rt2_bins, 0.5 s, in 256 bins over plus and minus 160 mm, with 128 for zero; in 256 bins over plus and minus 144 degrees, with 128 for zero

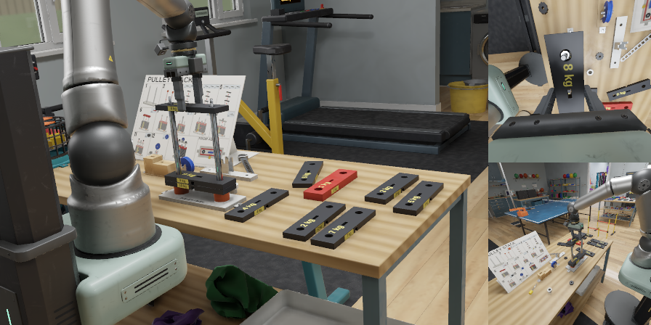R 477 199 1036, -6 -7 -100, 100 2 -7, 55. Base. Camera -554 -801 1294, 74 61 -28, 61 -79 -9

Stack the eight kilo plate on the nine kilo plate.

0 127 127 76 128 128 128 151 128 128 128
